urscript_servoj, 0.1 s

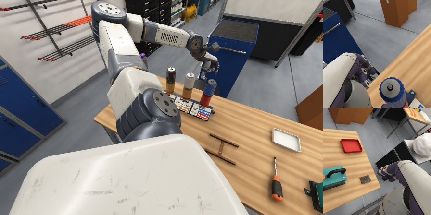R joints 99 32 -66 92 -113 98 -127, 610 -134 455, 0 0 -100, 100 0 0, 96, tips 15 -12 123, 21 106 124, 4 106 125, -13 107 122, -28 104 102. L joints 51 111 -67 103 103 -32 24, 425 580 241, 14 -28 -95, -90 -44 0, 42, tips 17 -9 116, 14 -88 119, 6 -44 75, -10 -41 66, -21 -39 60. Torso joints 821. Base. Head 79 49. Camera 65 76 649, 13 64 -76, 98 -20 0
servoj([1.7322, 0.5644, -1.1592, 1.5976, -1.9758, 1.7078, -2.2209]) # right
rq_move(0) # right
set_thumb([0.015, -0.012, 0.123]) # right
set_index([0.021, 0.106, 0.124]) # right
set_middle([0.004, 0.106, 0.125]) # right
set_ring([-0.013, 0.107, 0.122]) # right
set_little([-0.028, 0.104, 0.102]) # right
servoj([0.8832, 1.9318, -1.1758, 1.8037, 1.7934, -0.5610, 0.4177]) # left
rq_move(144) # left
set_thumb([0.017, -0.009, 0.116]) # left
set_index([0.014, -0.088, 0.119]) # left
set_middle([0.006, -0.044, 0.075]) # left
set_ring([-0.010, -0.041, 0.066]) # left
set_little([-0.021, -0.039, 0.060]) # left
set_torso([0.821])
set_base([0.000, 0.000, 0.0000])
set_head([1.3743, 0.8622])

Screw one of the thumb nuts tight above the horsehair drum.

rq_move(71) # left
set_thumb([0.016, 0.012, 0.123]) # left
set_index([0.015, -0.105, 0.124]) # left
set_little([-0.021, -0.039, 0.059]) # left
set_base([0.000, 0.000, -0.0001])
set_head([1.3714, 0.8623])
